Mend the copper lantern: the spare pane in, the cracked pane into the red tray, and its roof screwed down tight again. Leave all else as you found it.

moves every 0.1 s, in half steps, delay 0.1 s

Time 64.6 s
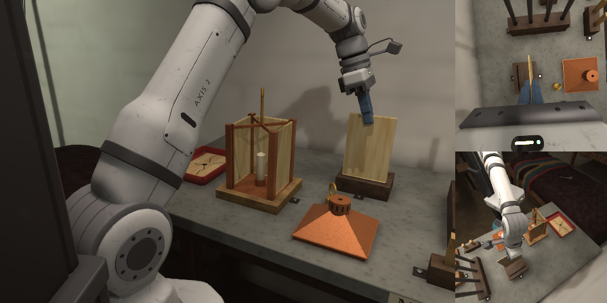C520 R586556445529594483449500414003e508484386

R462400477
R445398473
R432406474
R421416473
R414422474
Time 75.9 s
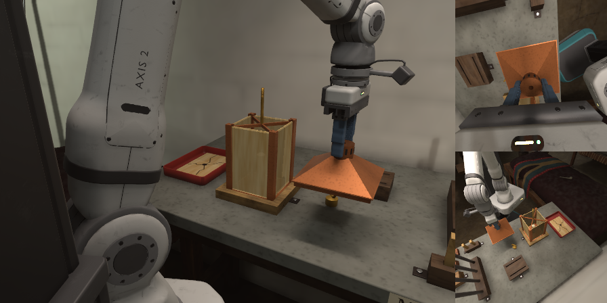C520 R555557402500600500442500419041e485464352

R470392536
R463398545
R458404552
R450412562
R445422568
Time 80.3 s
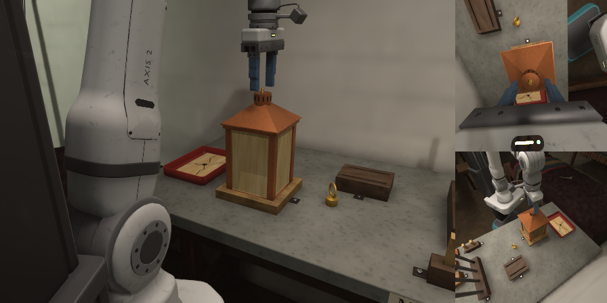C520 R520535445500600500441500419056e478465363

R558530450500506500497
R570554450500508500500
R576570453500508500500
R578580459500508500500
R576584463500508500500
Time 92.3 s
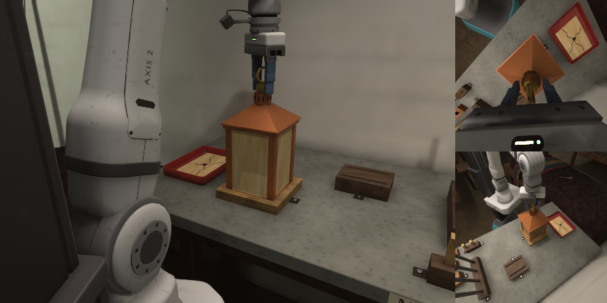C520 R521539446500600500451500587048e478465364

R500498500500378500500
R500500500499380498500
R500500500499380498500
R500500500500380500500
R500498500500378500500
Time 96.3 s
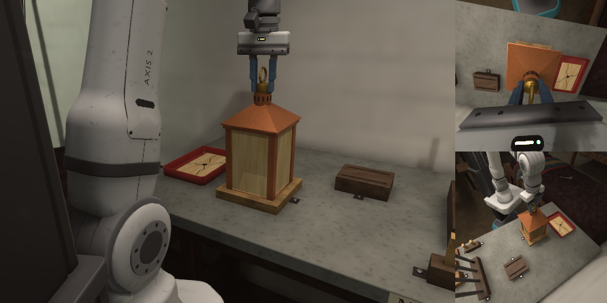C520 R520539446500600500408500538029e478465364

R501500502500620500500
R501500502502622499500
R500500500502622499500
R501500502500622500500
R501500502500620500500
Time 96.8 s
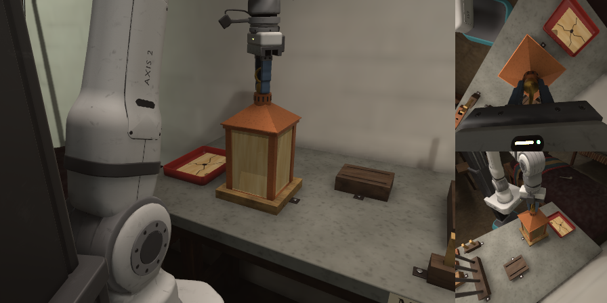C520 R520539446500600500497500600029e478465364

R500500500500620500500
R502500499500620500500
R502500499500622500500
R502500499500622500500
R502500499500622500500
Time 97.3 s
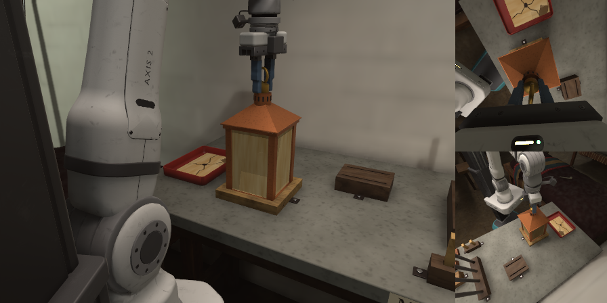C520 R520539446500600500579500561029e479465364

R500500500500620500500
R500500500500620500500
R500500500500596500500
R500500500500552500500
hold
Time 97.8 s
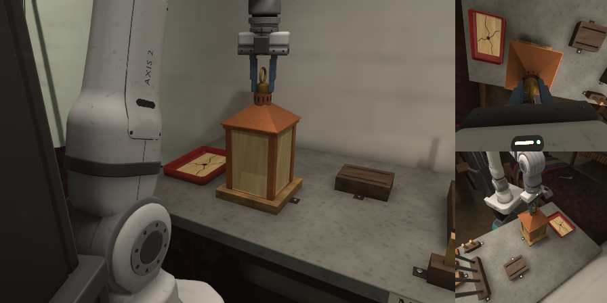C520 R520539446500600500596500473029e479465364

hold
hold
R500500500500500500519
hold
hold
hold
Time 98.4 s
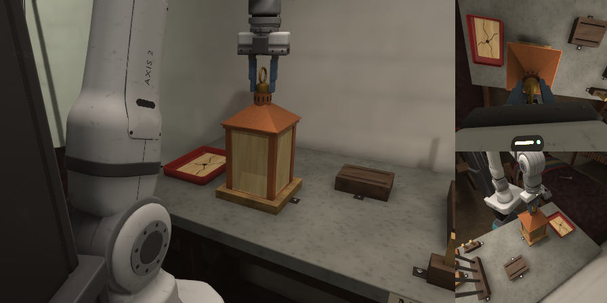C520 R521539446500600500596500471038e479465364

hold
hold
R500500500500476500500
R500500500500430500500
R500500500500394500500
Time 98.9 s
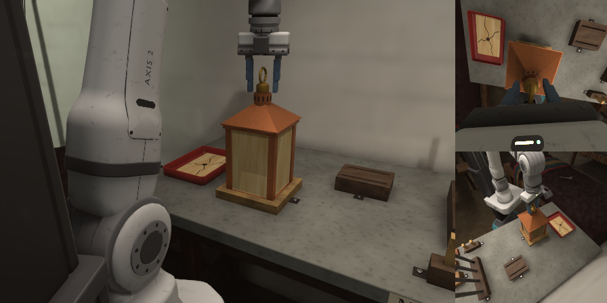C520 R521539446500600500598500481048e479465364

R500498500500382500500
R500498500500380500500
R500500500500380500500
R500500500500378500500
R500500500500378500500
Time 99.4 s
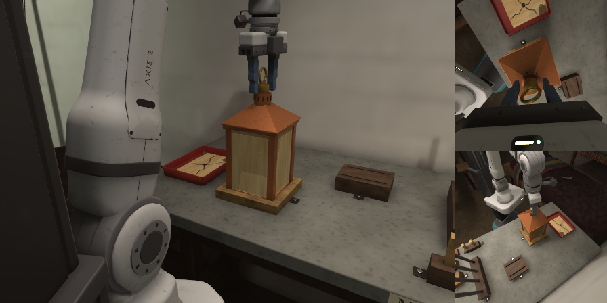C520 R521539446500600500559500581048e479465364

R500500500500380500500
R500500497500380500500
R500500497500380500500
R500498500500380500500
R500500500500380500500
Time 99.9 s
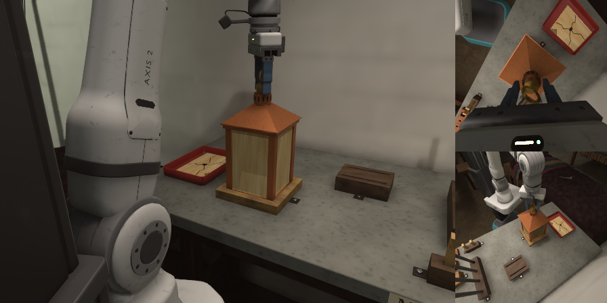C520 R521539446500600500460500592048e478465364

R500500500500378500500
R500500500500378500500
R500498500500380500500
R500500500500380500500
R500500500500380500500
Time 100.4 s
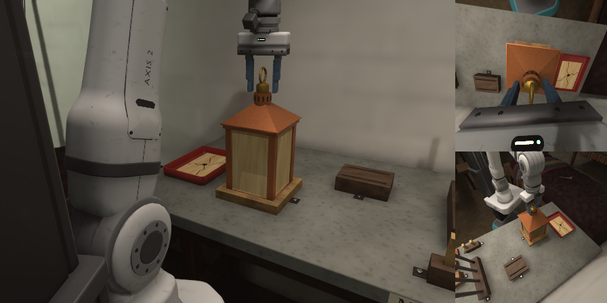C520 R521539446500600500402500522048e478465364

R500500500500378500500
R500500500500378500500
R500500500500380500500
R500500500502380499500
R500500500502380499500
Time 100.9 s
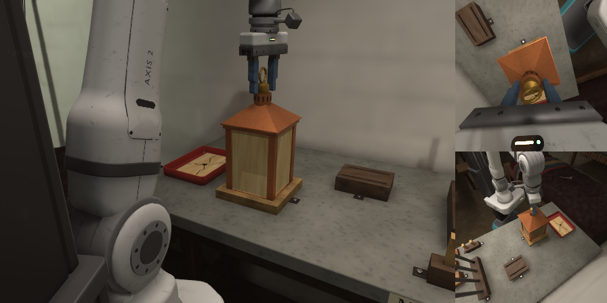C520 R521539446499600500432500427048e479465364

R499498498500378500500
R500498500499380498500
R500500500500380500500
R500500500500380500500
R502500499500378500500
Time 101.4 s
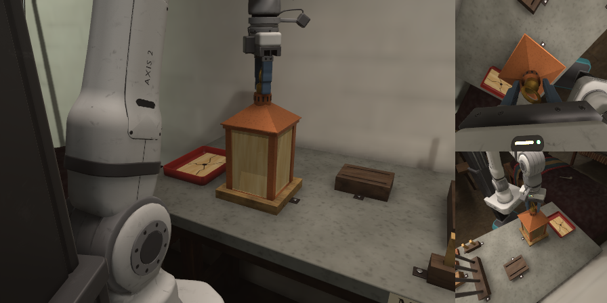C520 R520539446500600500529500404048e479465364

R500500500502404499500
R500500500500448500500
hold
hold
R500500500500502500460
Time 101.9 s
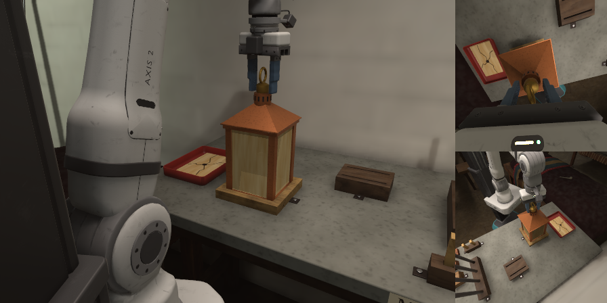C520 R521539446500600499575500433048e479465364

R500498500500500500460
R500500500500500500460
hold
hold
R500498500500500500460
R500498500500500500462
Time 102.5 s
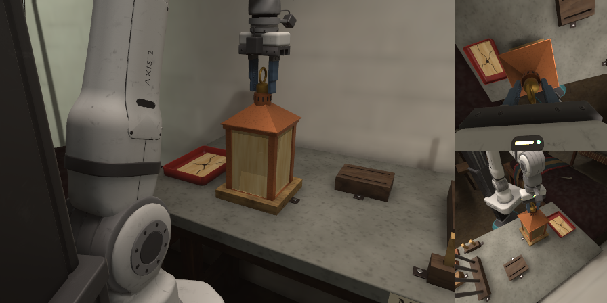C520 R521539446500600499574500433033e479465364

hold
hold
hold
R500498500502526499500
R500500500502570499500
R500500500500604500500
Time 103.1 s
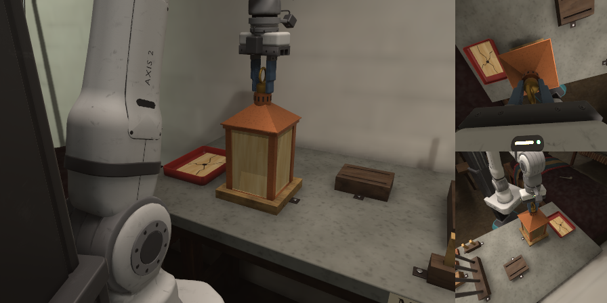C520 R521539446500600500566500425029e479465364

R500500500500618500500
R500500500500620500500
R500500500500622500500
R500500500500622500500
R500500500500622500500
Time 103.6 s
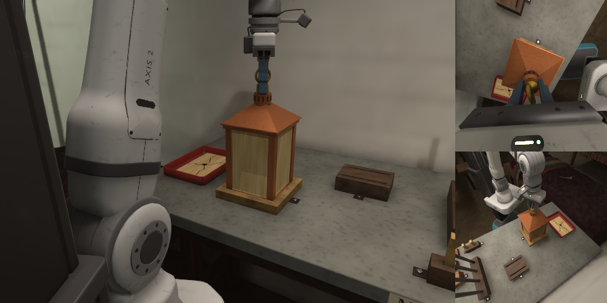C520 R521539446500600500471500404029e479465364

R500500500500620500500
R500500500500620500500
R500500500500620500500
R500500500502622499500
R501500502500622500500
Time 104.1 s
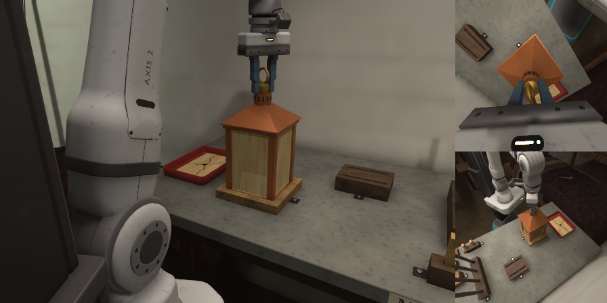C520 R521539446500600500406500466029e479465364

R501500502500620500500
R501500502500620500500
R500500500500622500500
R500500500500622500500
R501500502500620500500
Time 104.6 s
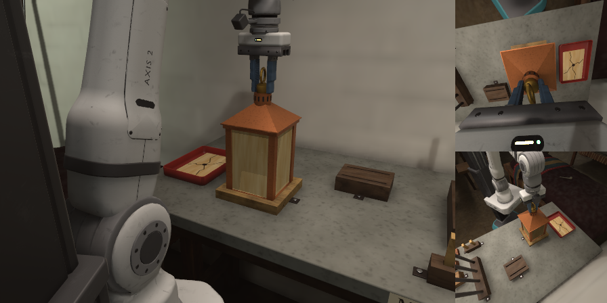C520 R520539446500600500431500573029e478465364

R501500502500620500500
R501500502500620500500
R500500500500622500500
R500500500500622500500
R500500500500622500500
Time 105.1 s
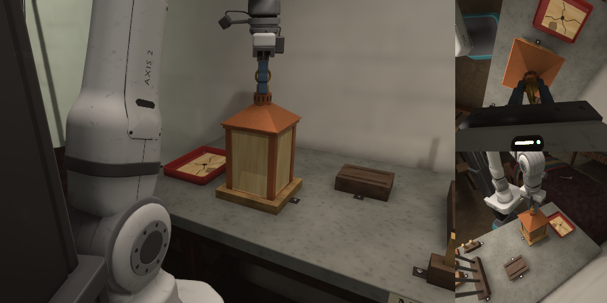C520 R520539446500600500518500598029e478465364

R502500499500620500500
R502500499500620500500
R500500500500620500500
R500500500500622500500
R500500500500622500500
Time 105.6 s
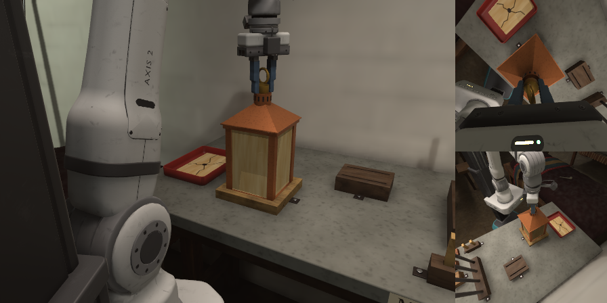C520 R520539446500600500594500534029e478465364

R500500500500596500500
R500500500500550500500
R500500500500516500500
hold
hold
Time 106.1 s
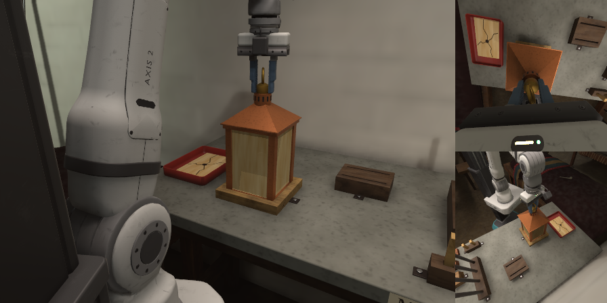C520 R521539446500600500596500471029e479465364

R500500500500500500519
hold
hold
hold
hold
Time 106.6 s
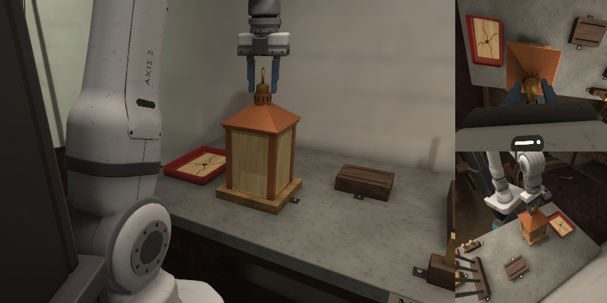C520 R521539446500600500596500470046e479465364

hold
R500498500500492500500
R500498500500456500500
R500500500500416500500
R500500500500394500500
R500500500500388500500
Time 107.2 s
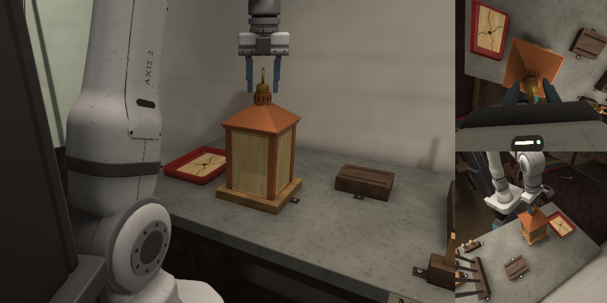C520 R521539446500600500600500498048e479465364

R500500500500388500500
R500500500500388500500
R500500500500388500500
R500498500500386500500
R500500497500388500500
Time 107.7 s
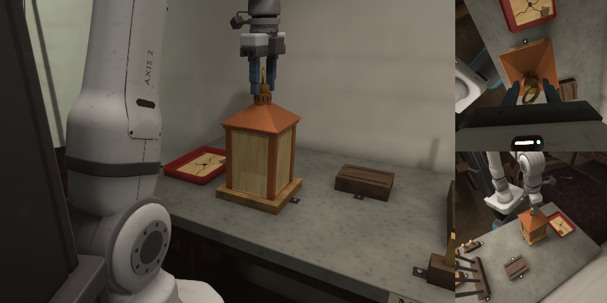C520 R521539446500600500550500587048e478465364

R502500499500388500500
R500500500500388500500
R500500500500388500500
R500500500500388500500
R500498500500394500500
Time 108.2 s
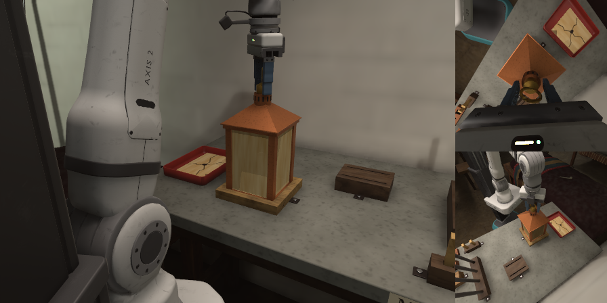C520 R521539446500600500466500594048e478465364

R500498500500430500500
hold
hold
R500500500499500498460
R500500500500500500460
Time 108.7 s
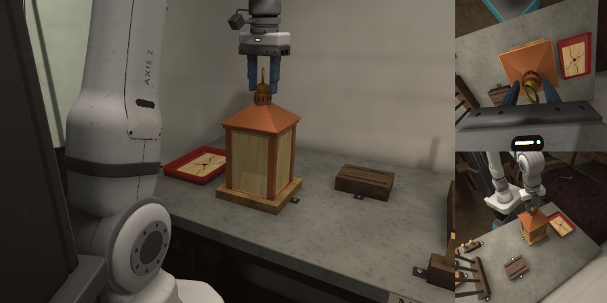C520 R521539446500600500425500566048e478465364

R500500500500500500460
R500500500500500500460
R500500500500500500465
hold
R500500500500508500500
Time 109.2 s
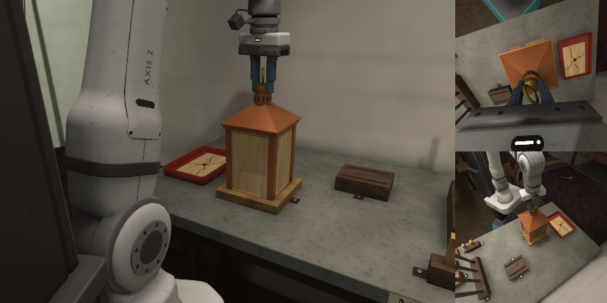C520 R521539446500600500424500565029e478465364

R500500500500546500500
R500500500500588500500
R500500500500612500500
R500500500500616500500
R500500500500618500500
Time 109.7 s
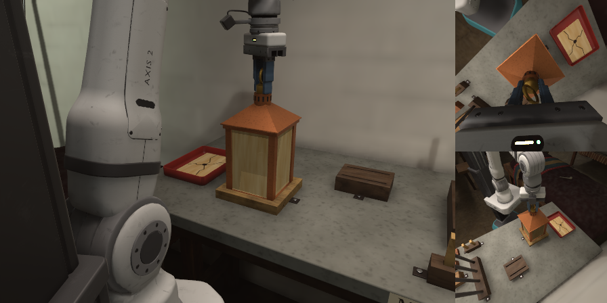C520 R521539446500600500474500597029e478465364

R500500500500618500500
R500500500500618500500
R500500500500618500500
R500500500500618500500
R500500500500614500500
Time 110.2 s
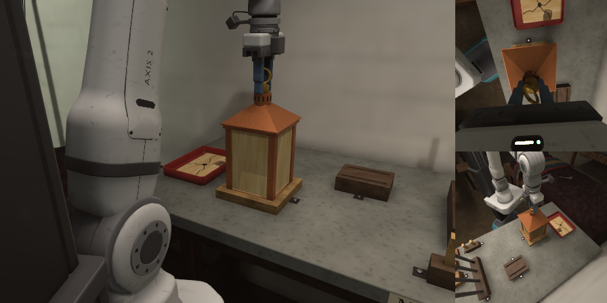C520 R521539446500600500561500579029e478465364

R500500500500592500500
R500500500500566500500
R500500500500550500500
R500500500500546500500
R501500502500548500500
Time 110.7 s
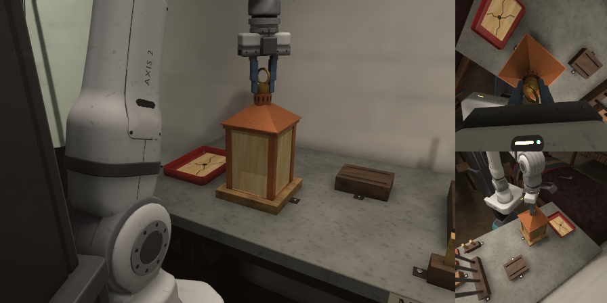C520 R521539446500600499598500519029e479465364

R501500502500548500500
R500500500500548500500
R500502500500544500500
R500502500500532500500
hold
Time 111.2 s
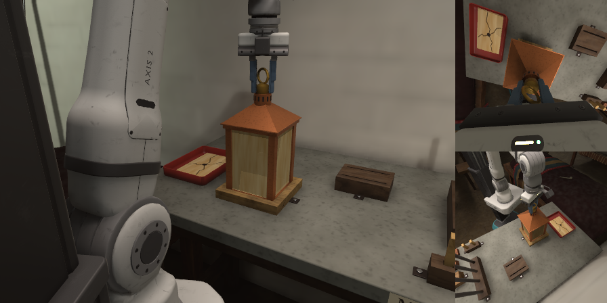C520 R520539446500600499598500481029e479465364

hold
hold
R500502500500504500522
hold
hold
hold
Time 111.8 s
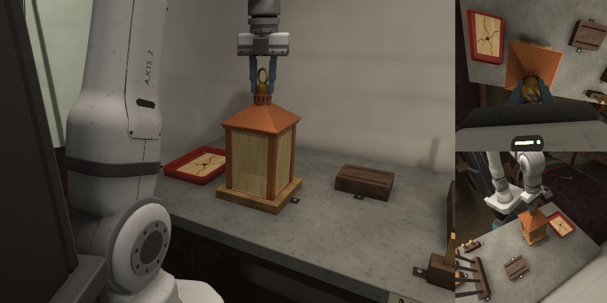C520 R520539446500600500597500476030e478465364

R500500500
hold
R500486500
R500462500
R500434500
